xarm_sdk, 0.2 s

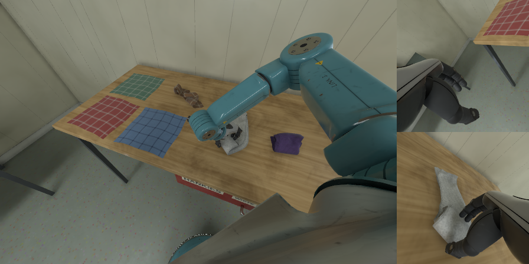R 410 -304 840, 1 -13 -99, 7 -99 13, 58, tips 15 10 125, 21 84 126, 4 84 126. L 516 380 952, 0 0 -100, -95 -30 1, 50, tips 15 -14 124, 21 -79 125, 4 -79 125. Base. Head -28 50. Camera 153 -36 1315, 57 -30 -77, -47 -88 0
right.set_servo_cartesian([409.7, -304.3, 839.7, 172.4, 0.1, 4.1])
right.set_gripper_position(515)
right.move_thumb(14.8, 10.4, 124.6)
right.move_index(20.9, 83.5, 125.5)
right.move_middle(4.1, 83.6, 125.5)
left.set_servo_cartesian([515.6, 379.9, 952.5, 179.7, -0.1, -72.5])
left.set_gripper_position(442)
left.move_thumb(14.8, -14.3, 124.4)
left.move_index(21.1, -79.2, 125.2)
left.move_middle(3.9, -79.3, 125.3)
base.move(0.0, 0.0, 0.0)
head.move(-28.0, 50.1)

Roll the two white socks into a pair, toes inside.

right.set_servo_cartesian([409.3, -305.5, 829.7, 171.4, 0.0, 4.0])
right.set_gripper_position(464)
right.move_thumb(15.8, 15.4, 124.6)
right.move_index(20.9, 80.5, 125.5)
right.move_middle(4.1, 81.6, 125.5)
left.set_servo_cartesian([515.3, 379.6, 952.5, 179.7, -0.1, -72.6])
left.set_gripper_position(444)
left.move_thumb(14.9, -14.0, 124.4)
left.move_index(21.0, -79.0, 125.2)
left.move_middle(4.0, -78.9, 125.3)
base.move(-0.1, -0.1, 0.0)
head.move(-28.1, 50.0)
